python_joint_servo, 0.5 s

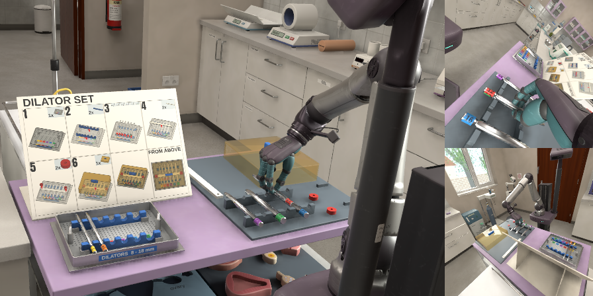R joints 36 20 19 102 34 76 -121, 435 -21 77, 0 7 -100, 0 100 7, 7, tips 14 35 125, 24 57 126, 6 57 125, -10 41 59, -21 40 53. Torso joints 609. Base. Camera -605 758 679, 80 -47 -36, -48 -87 8
arm.servo_j([0.636, 0.348, 0.328, 1.773, 0.588, 1.331, -2.115])
arm.gripper.move(0.007)
arm.move_thumb(0.014, 0.035, 0.125)
arm.move_index(0.024, 0.057, 0.126)
arm.move_middle(0.006, 0.057, 0.125)
arm.move_ring(-0.010, 0.041, 0.059)
arm.move_little(-0.021, 0.040, 0.053)
torso.move(0.609)
base.move(0.000, 0.000, 0.000)

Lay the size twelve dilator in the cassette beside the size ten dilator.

arm.servo_j([0.446, 0.296, 0.447, 1.834, 0.704, 1.150, -1.910])
arm.gripper.move(0.000)
arm.move_thumb(0.017, 0.054, 0.118)
arm.move_index(0.022, 0.048, 0.122)
arm.move_middle(0.006, 0.049, 0.122)
arm.move_ring(-0.010, 0.042, 0.056)
arm.move_little(-0.021, 0.041, 0.051)
